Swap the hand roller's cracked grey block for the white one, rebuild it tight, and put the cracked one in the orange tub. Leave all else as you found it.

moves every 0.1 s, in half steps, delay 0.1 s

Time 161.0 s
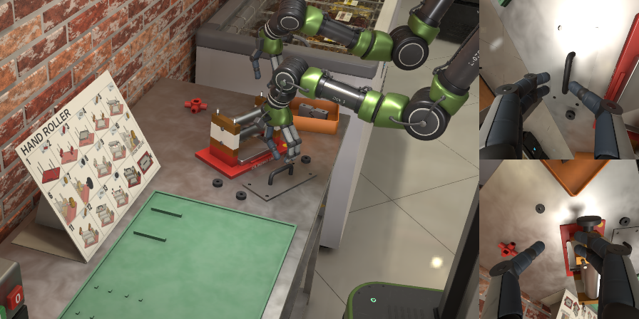C532 R533711695500600499566500425044t500469645i512530646m488531646e630674684 L545731624523594475436534569028t500523645i512478646m488478646e622674589

R499626567t500510498i500493499m500493499
R501612561500496502500t500503500i500498500m500498500
R500592551t500498500m500500501
R500560535t500495501m500502501
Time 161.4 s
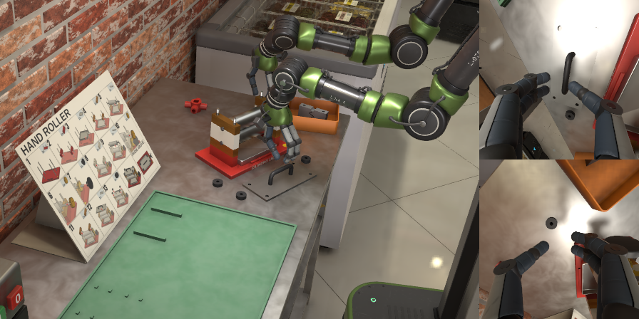C532 R532730706500600499568499426032t500476644i512526646m488525646e631674687 L545731624523594475436534569028t500523645i512478646m488478646e622674589

R501534518
R501516506
Ri500501500
hold
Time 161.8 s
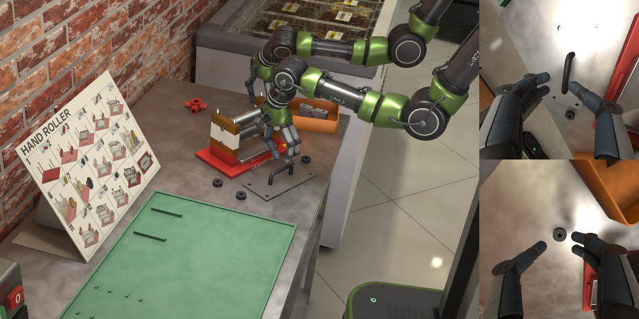C532 R532738710499600499568500427038t500472645i512527646m488527647e630674688 L545731624523594475436534569028t500523645i512478646m488478646e622674589

hold
hold
R502498500 L502518500
L502538498
L502554498
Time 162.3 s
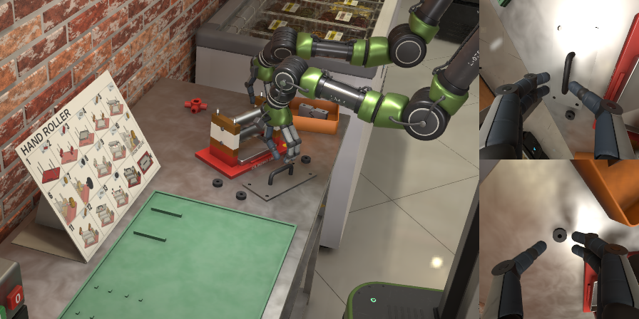C532 R532739710499600500568500427038t500472645i512527646m488527647e630674688 L545732624523594475436534569028t500523645i512478646m488478646e622674589

L502558498
L502544500500500500500
hold
hold
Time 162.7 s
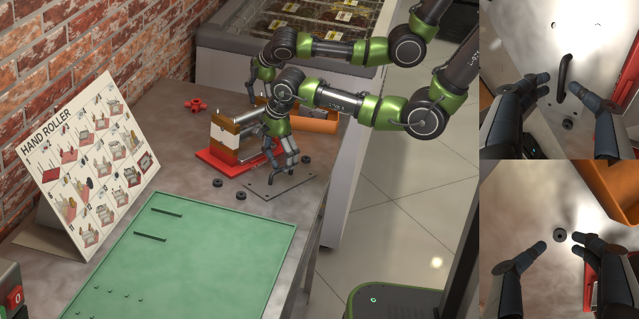C532 R532739710499600500568500427038t500472645i512527646m488527647e630674688 L545739624523594475436534569028t500523645i512478646m488478646e621674589

Lt500496500i500504500m500504500
Lt500495500i500505500
Lm500505500
Lt500495500i500505500m500504500
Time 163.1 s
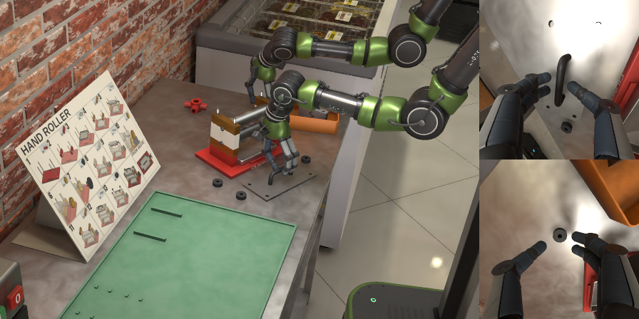C532 R532739710499600500568500427038t500472645i512527646m488527647e630674688 L545741624523594475436534569023t500520645i512480646m488480646e621674589

Lt500495500i500505500m500504500
Lt500495500i500505500m500504500
Lt500495500i500505500m500504500
Lt500501500i500505500m500505500
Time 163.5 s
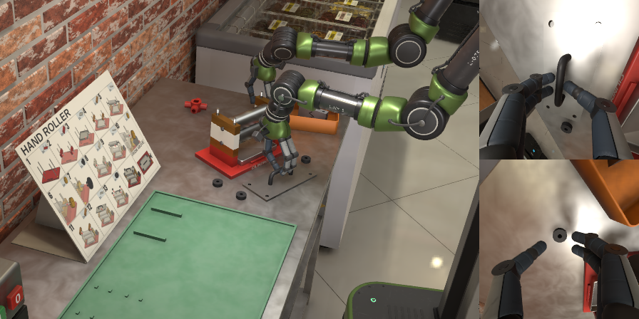C532 R532739710499600500568500427038t500472645i512527646m488527647e630674688 L545741624523594475436534569012t500515645i512486647m488485646e621674589

Lt500501500i500502500m500505500
Li500500499m500505500
Lt500493498i500505498m500504499
Lt500486494i500510496m500508496
Lt500482492i500514495m500512494
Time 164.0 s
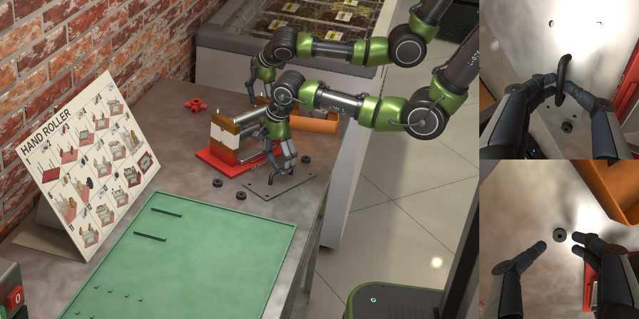C532 R532739710499600500568500427038t500472645i512527646m488527647e630674688 L545741624523594475436534569008t500514645i512489646m488489647e621674589

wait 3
L502498500
hold
hold
L498466502
L495430507
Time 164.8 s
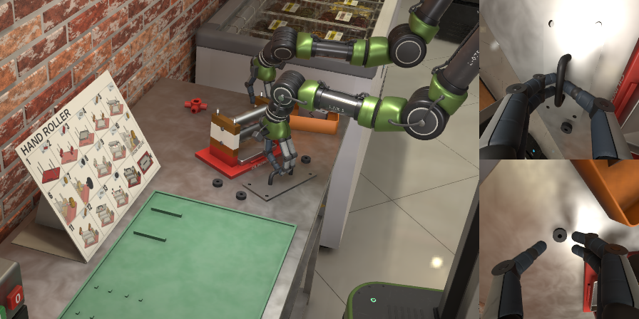C532 R532739710499600500568500427038t500472645i512527646m488527647e630674688 L545741624523594475436534569006t500513645i512490646m488490646e621674589

L489390514500498500500
L486364521
L483350526
L481346528
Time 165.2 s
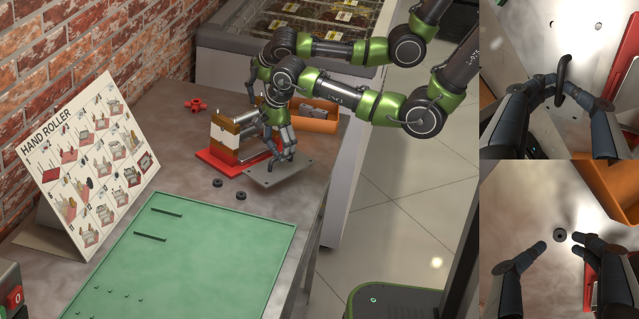C532 R532739710499600500568500427038t500472645i512527646m488527647e630674688 L543729626523594475435534568006t500513645i512490647m488490646e620674590

L474348535
L466356545
L448380567
L433408588500498500500
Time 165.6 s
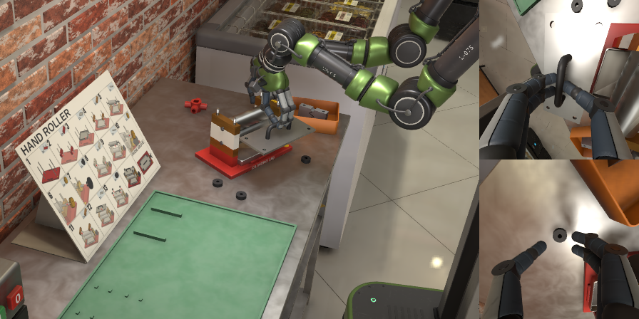C532 R532739710499600500568500427038t500472645i512527646m488527647e630674688 L540707631523594475435534568006t500513645i512490647m488490646e613670594

L419442607
L416470612
L425492600
L444508578
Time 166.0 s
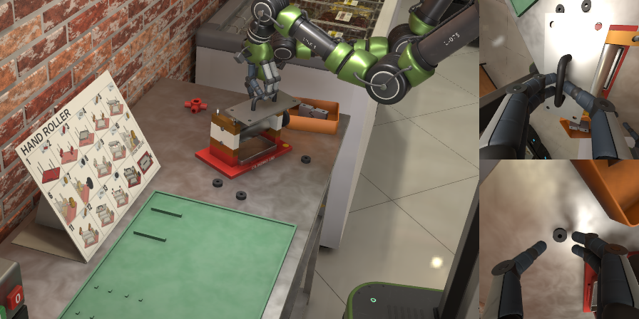C532 R532739710499600500568500427038t500472645i512527646m488527647e630674688 L528696645524594475435535568006t500513645i512490647m488490646e599659605

L466512547
L484512523
hold
L500504500
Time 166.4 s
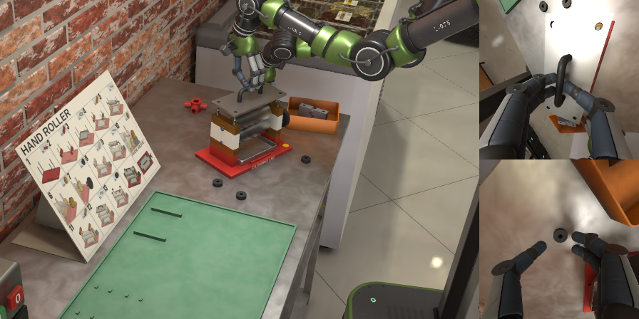C532 R532739711499600500568500427038t500472645i512527646m488527647e631674688 L521697655524594475435535567006t500513645i512490647m488490646e592650612

L502502498
hold
hold
hold
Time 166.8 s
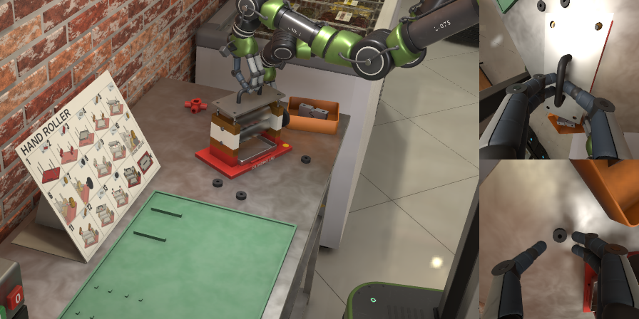C532 R532739711499600500568500427038t500472645i512527646m488527647e631674688 L520698656524594475435534568006t500513645i512490647m488490646e592650612

hold
hold
hold
L503496495
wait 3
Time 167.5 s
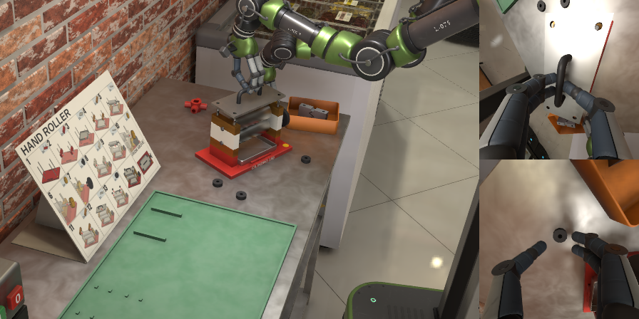C532 R532739711499600500568500427038t500472645i512527646m488527647e631674688 L520698655523594475435534568006t500513645i512490647m488490646e592650611

hold
L504498497498498498500
L504504497496498499500
L504508497493498497500
L502510498
L502510498
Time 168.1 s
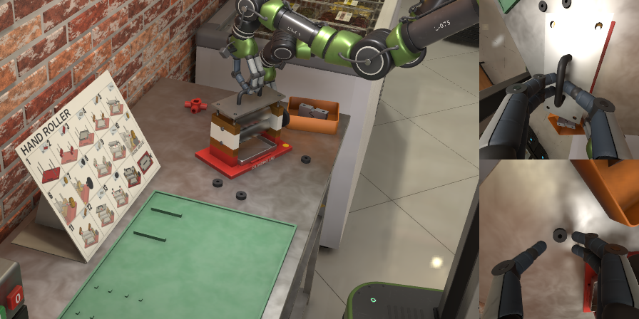C532 R532739711499600500568500427038t500472645i512527646m488527647e631674688 L521699655524593474435536567006t500513645i512490647m488490646e592650612

L502510498500500500500
L502510498
L504510497
L504512497
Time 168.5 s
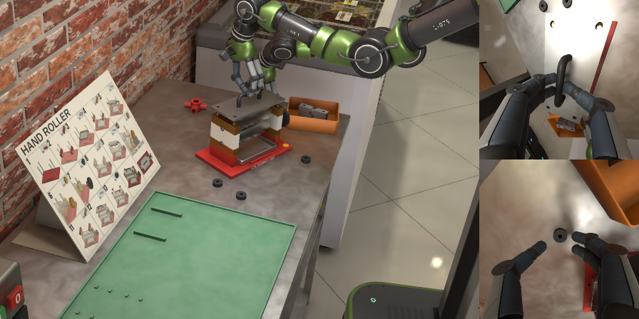C532 R532739711499600500568500427038t500472645i512527646m488527647e631674688 L520701655525593473435537566006t500513645i512490647m488490646e592649612

L504510497
L502512500
L502510500
L502510500
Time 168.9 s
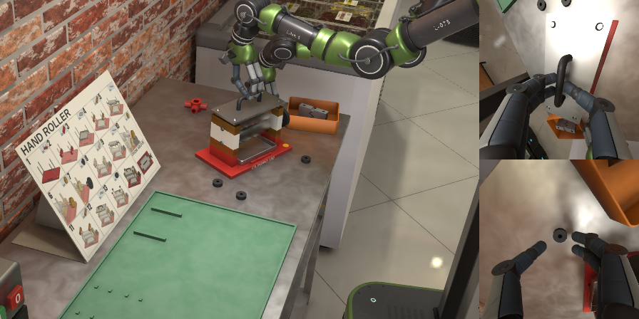C532 R532739711499600500568500427038t500472645i512527646m488527647e631674688 L521703655525593473435537566006t500513645i512490647m488489646e592649612

L502510498
L502496498
hold
Lt500486494i500514494m500513494
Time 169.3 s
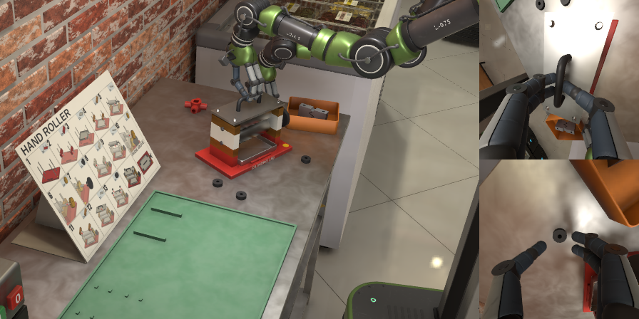C532 R532738710499600500568500427038t500472645i512527646m488527647e631674688 L521704655525593473435537566006t500512644i512489647m488489646e592649612

hold
hold
hold
L504496497
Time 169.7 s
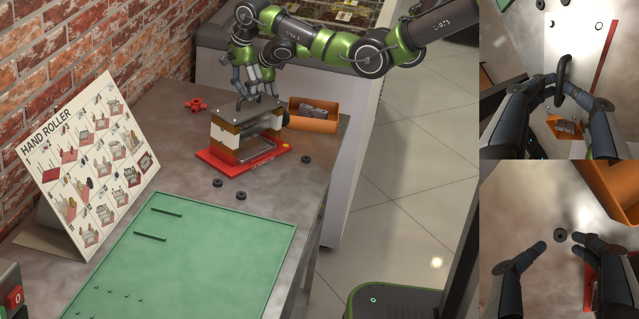C532 R532739711499600500568500427038t500472645i512527646m488527647e631674688 L520704655525593473435537566006t500512645i512489647m488489646e592649612

L504498497
L502502498
L504502497
hold
L505500495
L507500497
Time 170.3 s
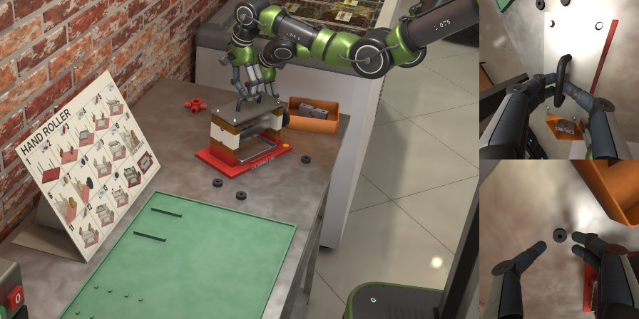C532 R532739711499600500568500427038t500472645i512527646m488527647e631674688 L520704655525593473435537566006t500512644i512490647m488489646e592649612

hold
L508500500
hold
L507500503
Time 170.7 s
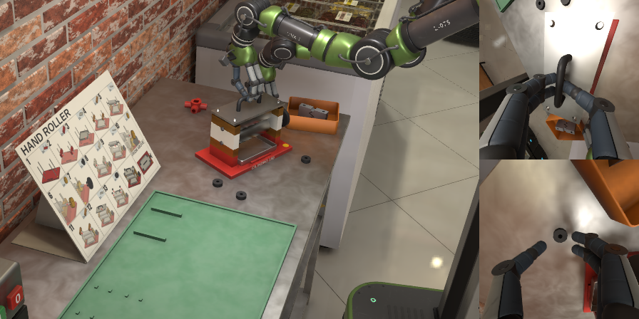C532 R532739711499600500568500427038t500472645i512527646m488527647e631674688 L521704655525593473435537566005t500512645i512490647m488490646e592650612

L502500502
hold
L500500500
L499500496
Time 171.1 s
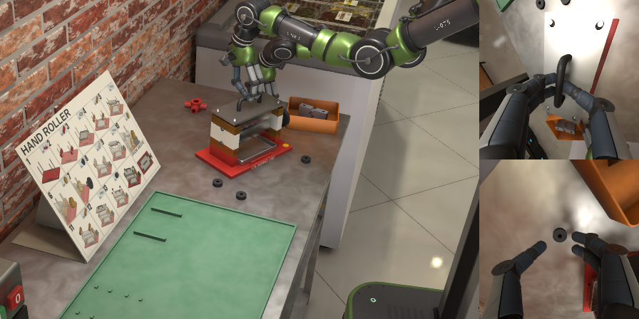C532 R532739710499600500568500427038t500472645i512527646m488527647e631674688 L521705655525593473435537566005t500512644i512490647m488489646e592649612

hold
L502500498
L504502497
L504506497
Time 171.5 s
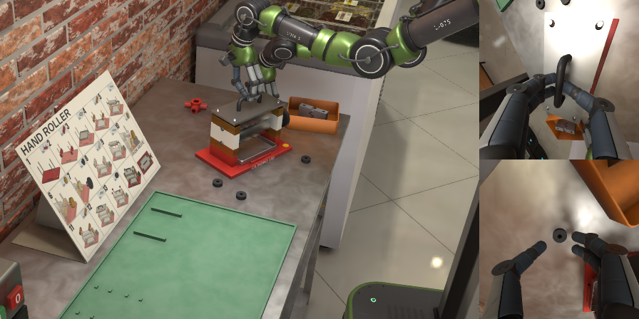C532 R532739711499600500568500427038t500472645i512527646m488527647e631674688 L521705655525593473435537566005t500512644i512490647m488489646e592649612

hold
L504506497
hold
Lt500493498m500506498
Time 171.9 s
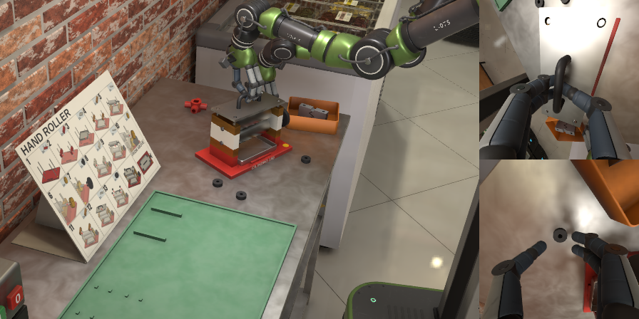C532 R532739711499600500568500427038t500472645i512527646m488527647e631674688 L521706655525593473435537566000t500505642i512497644m488496643e592650612

hold
hold
Lt500492497
L502498498t500496499i500503499m500503499
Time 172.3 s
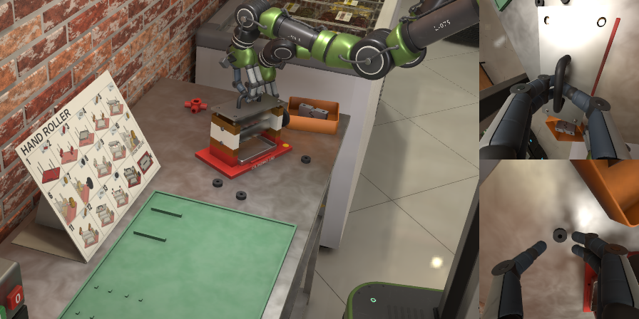C532 R532739711499600500568500427038t500472645i512527646m488527647e631674688 L521706655525593473435537566000t500505643i512497644m488496644e592650612

Lt500501500i500499500m500500499
Lt500502500i500499500m500498500
Lt500503500i500497500m500497500
Lt500503499i500496500m500496500
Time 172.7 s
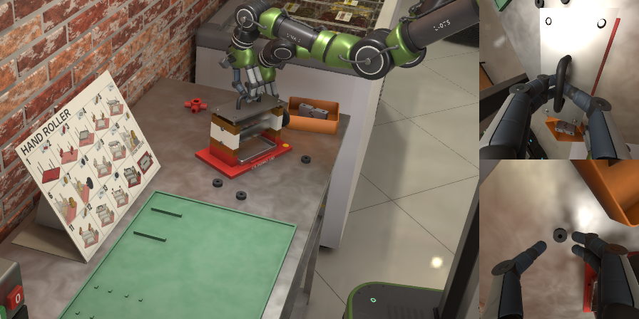C532 R532739711499600500568500427038t500472645i512527646m488527647e631674688 L521706655525593473435537566000t500507644i512496644m488495644e592650612

Lt500509500i500488501m500489501
Lt500514500i500482501m500484501
Lt500515501i500482502m500483502
Lt500508501i500491501m500491501
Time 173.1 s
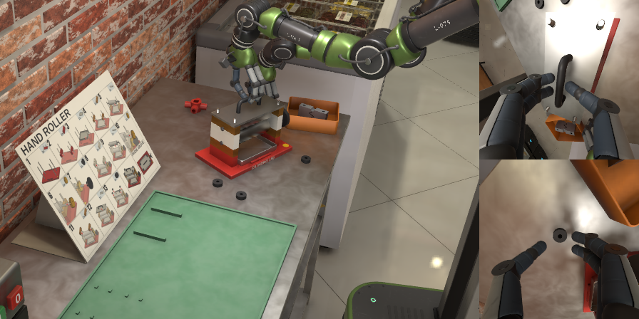C532 R532739711499600500568500427038t500472645i512527646m488527647e631674688 L521706655525593473435537566021t500520644i512482645m488482645e592650612

Lt500502501i500498501m500498501
Lt500498501
L502498498t500501500i500498500m500498500
L502484498t500504500i500496500m500496500
L504462497t500504500
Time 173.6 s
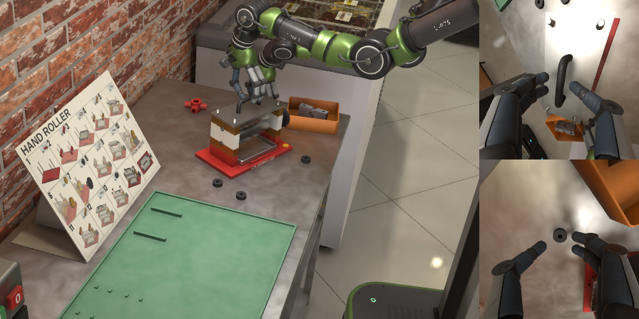C532 R532739711499600500568500427038t500472645i512527646m488527647e631674688 L521706655525593473435537566033t500525645i512476646m488476646e592650612

L509440484503502504500
L519426462505502507500
L532448433510502508500
L543486406512500510500
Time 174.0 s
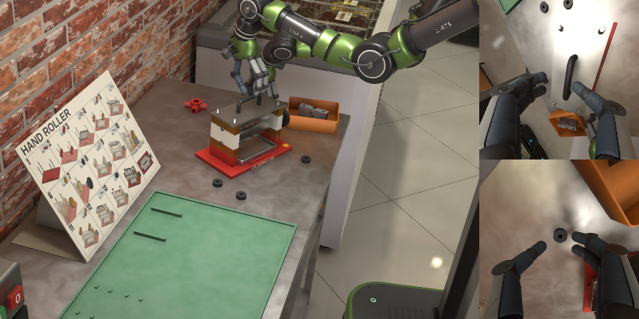C532 R532739711499600500568500427038t500472645i512527646m488527647e631674688 L522698653523594474434534567039t500528646i512473646m488473646e593651611

L552528386512500510500
L556554377512500510500
L556566375512502510500
L552570376512502512500
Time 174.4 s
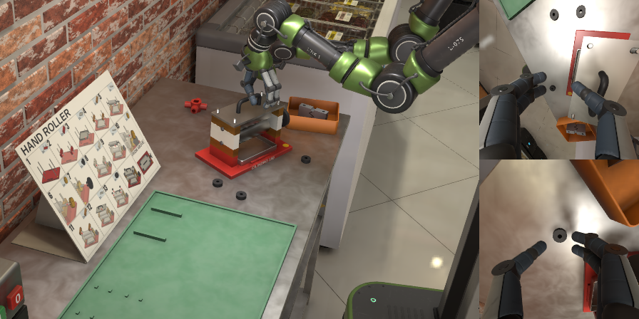C532 R532739710499600500568500427038t500472645i512527646m488527647e631674688 L528700639518596480433527569039t500528646i512473646m488473646e604664599

L542576380514502511500
L526584383515500513500
L502592392515500513500
L475600401515500513500
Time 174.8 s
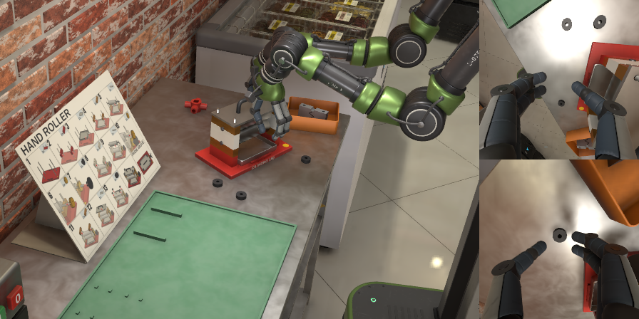C532 R532739710499600500568500427038t500472645i512527646m488527647e630674688 L534713619511599488432516572039t500528646i512473646m488473646e619674587

L451604416515500513500
L433606427515502513500
L428596441512500512500
L431580450510500512500
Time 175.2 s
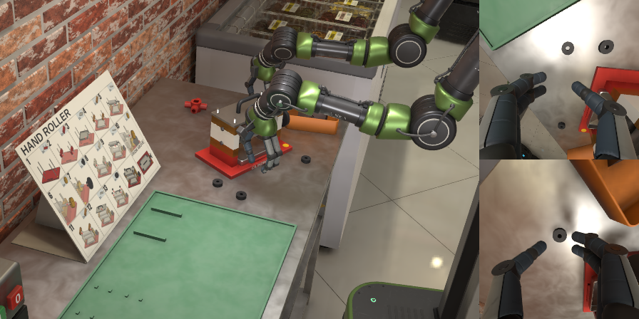C532 R532739710499600500568500427038t500472645i512527646m488527647e630674688 L527729606505600496432506573039t500528646i512473646m488473646e622675580

L450556465508500509500
L472534479
hold
L497506496
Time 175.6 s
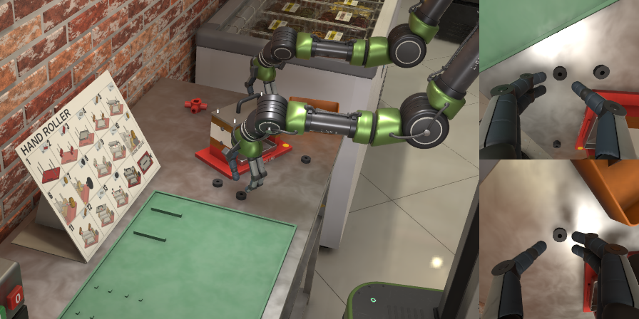C532 R532739710499600500568500427038t500472645i512527646m488527647e630674688 L519738601501600500432500573039t500528646i512473646m488473646e617674579

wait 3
L502500500
hold
L502500502
hold
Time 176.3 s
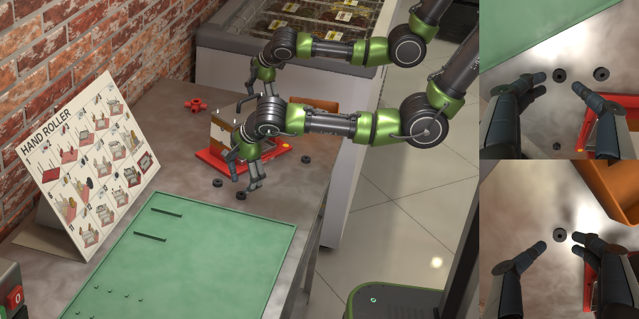C532 R532739710499600500568500427038t500472645i512527646m488527647e630674688 L519739601500600500432500573039t500528646i512473646m488473646e616673578

L500500502
hold
hold
hold
R502500500 L502500500
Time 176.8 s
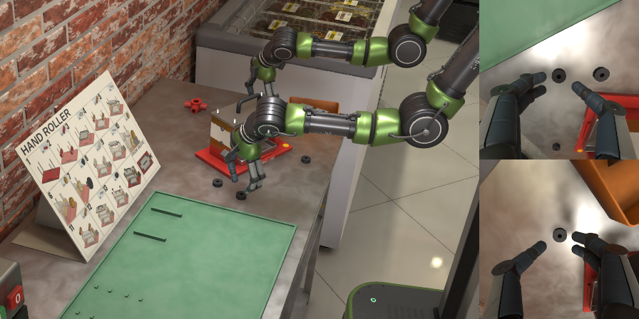C532 R532739710499600500568500427038t500472645i512527646m488527647e630674688 L518739601500600500432500573039t500528646i512473646m488473646e616673579

R502516500 L500514500
R502532502 L500532500
R502546502 L498544500
R502548502 L500548500
R502536500 L502536500
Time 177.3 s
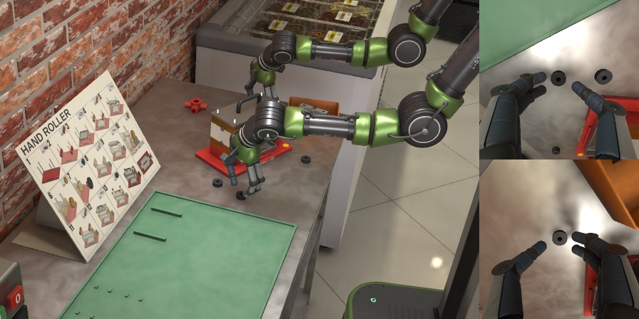C532 R532742711499600500568500427038t500472645i512527646m488527647e630674688 L518742601500600500432500573039t500528646i512473646m488473646e615673579

R502520500502500500500 L502522500500500502500
hold
Rt500504500i500496500m500495500 Lt500496500i500504500m500504500
R502500500500500500500t500512500i500489500m500488500 Lt500488500i500512500m500511500
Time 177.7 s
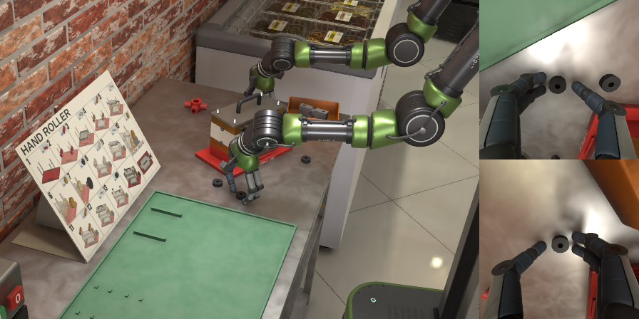C532 R532747711500600500568500427038t500472645i512527646m488527647e629673688 L518747601500600500432500573039t500528646i512473646m488473646e614673579

Rt500512500i500489500 Lt500488500m500511500
Rt500505500i500494500m500494500 Lt500498500i500502500m500501500
Lt500494498i500504499m500504499
Rt500505498i500497499m500495498 Lt500490495i500508497m500508497
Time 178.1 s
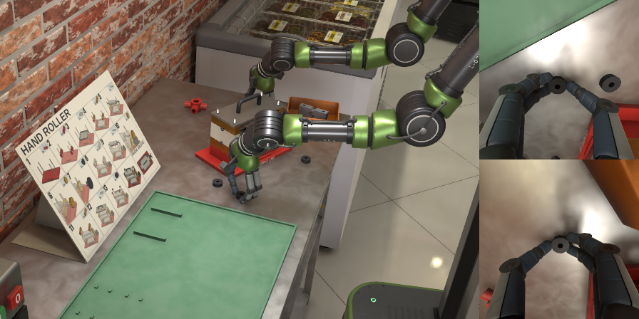C532 R532747711500600500568500427021t500481646i512519647m488518647e629673688 L518747601500600500432499573022t500520646i512481647m488480647e614673579

Rt500511496i500493498m500492497 Lt500487495i500510497m500510497
Rt500514495i500490497m500489496 Lt500489496i500509497m500510497
Lt500494498i500507498m500508498
Rm500489496
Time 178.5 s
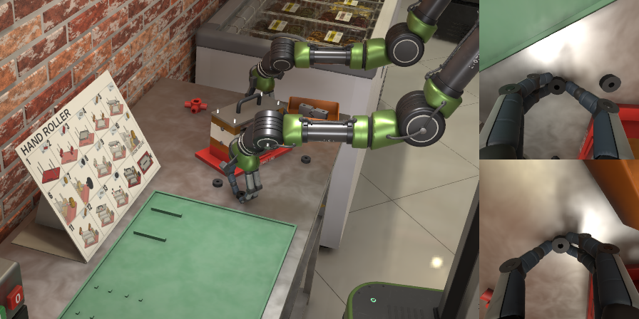C532 R532747711500600500568500427018t500483645i512518647m488517647e629673688 L518747601500600500432499573019t500517644i512482646m488481646e614673579

hold
Li500506498
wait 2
R502468498500498500500 L502468500500502500500
R503434493500494500500 L503434504500506500500
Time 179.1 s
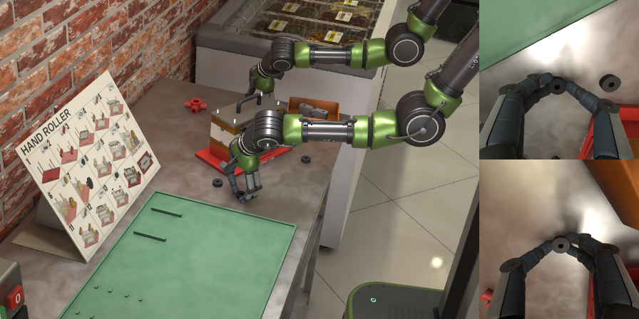C532 R532747711500600500568500427018t500483645i512518647m488517647e629673688 L518747601500600500432499573019t500518644i512482646m488481646e614673579

R501396485500490500500 L500396512500510500500
R501374475500488500500 L500374522500512500500
R501364461500486500500 L497364537500514500500t500492498i500507498m500509498
R500362449500486500500 L493362550500514500500t500491497i500508497m500510497
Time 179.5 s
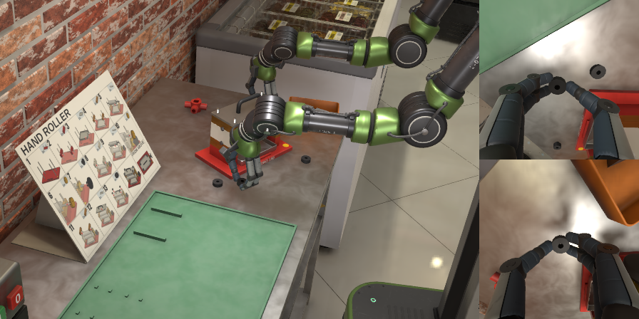C532 R532735709499600500571501430018t500483645i512518647m488517647e631674688 L518735602499600500435499576019t500518644i512482646m488481646e616673579

R499368433500484498500 L488368565500514500500t500489496i500509497
R499376419500484498500 L486374578500514498500m500510496
R498384405500484498500 L483384593500514498500t500491497i500506498m500509497
R498394394500484500500 L483394603500514498500t500493498i500505498m500507497
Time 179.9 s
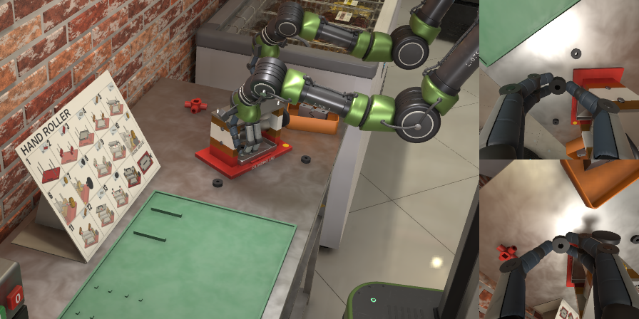C532 R532715700499600500576501435017t500483645i512518647m488517647e631674686 L516715611499600500440499580018t500518645i512483646m488482647e612671582

R497410387498484500500 L481410612500516500500
R496430385498482500500 L481430612500518500500
R499474409498484498500 L486472588500516500500m500507498
R501514439500486498500 L491512559500514500500
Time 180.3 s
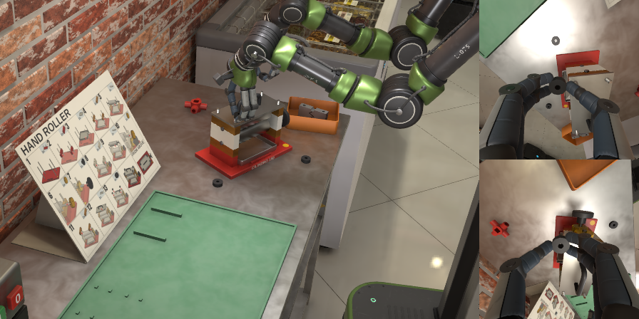C532 R531701684499600500582501442017t500483645i512518647m488517647e627673681 L513701627500600500447500585019t500518645i512483646m488482646e603666589

R501530471t500511496i500490496 L497530529
R502528487500494500500 L500526512
L503514504
R504508497
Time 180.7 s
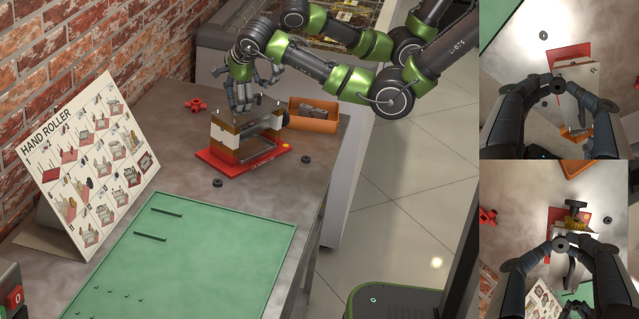C532 R530703676500600500585500447017t500483645i512518646m488517647e627673679 L511703634500600500452500588019t500518645i512483646m488481646e601664592

R502504500 L502504500
L502502500
hold
hold
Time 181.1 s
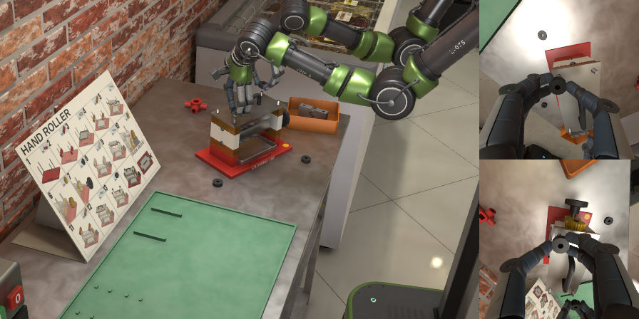C532 R530704676500600500585500448017t500483645i512518646m488517647e628673679 L512704635500600500452500588019t500518645i512483646m488481646e601664592

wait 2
R502500500 L502500500
R502504502 L498504500
R500508502 L496508503
R500512502 L498510502
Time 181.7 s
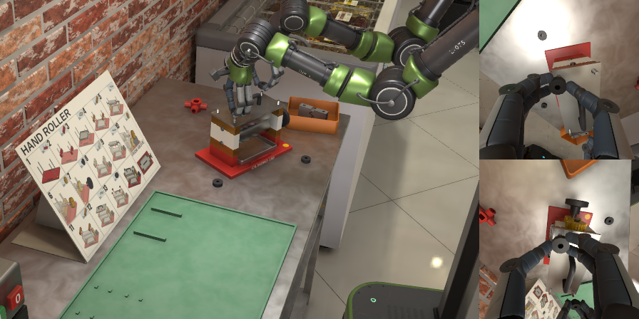C532 R530704676500600500585500448017t500483645i512518646m488517647e628673679 L511705635500600500452500588019t500518645i512483646m488481646e601664592

R500512502 L500512502
R502512500 L502512500
R502512500 L502512500
R504512499 L502512500
